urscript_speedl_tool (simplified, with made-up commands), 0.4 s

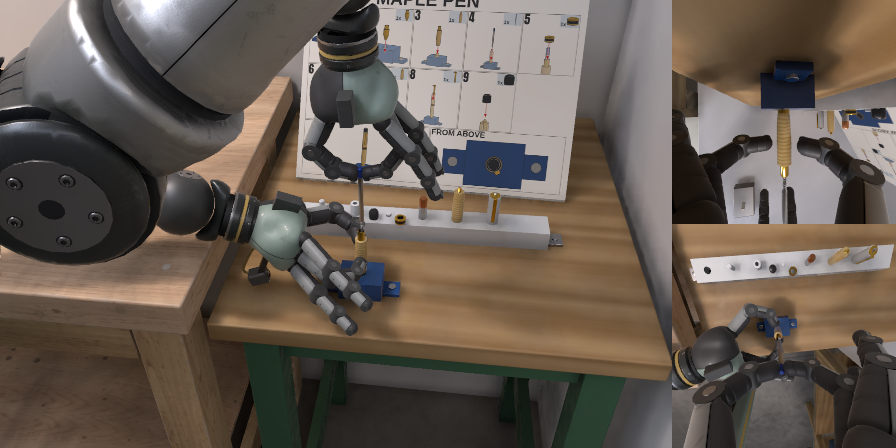R 15 411 617, 8 100 2, 98 -8 -16, 1, tips 0 -13 129, 23 82 143, 0 6 131, -23 82 143. L 17 524 619, 93 37 0, 3 -9 100, 25, tips 0 23 129, 23 -103 129, 0 -20 130, -23 -103 129. Base. Camera 1405, -2 61 79, 100 4 0

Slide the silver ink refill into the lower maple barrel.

right: speedl(in_tool([0.000, -0.009, 0.089, 0.00, 0.00, 0.00]), a=5)
right: rq_move(255)
right: set_thumb([0.000, 0.000, 0.000])
right: set_index([0.000, 0.000, 0.000])
right: set_middle([0.000, 0.000, 0.000])
right: set_ring([0.000, 0.000, 0.000])
left: speedl(in_tool([0.000, 0.000, 0.000, 0.00, 0.00, 0.00]), a=5)
left: rq_move(230)
left: set_thumb([0.000, -0.008, -0.002])
left: set_index([0.000, 0.000, 0.000])
left: set_middle([0.000, 0.014, 0.000])
left: set_ring([0.000, 0.000, 0.000])
set_base([0.000, 0.000, 0.000])
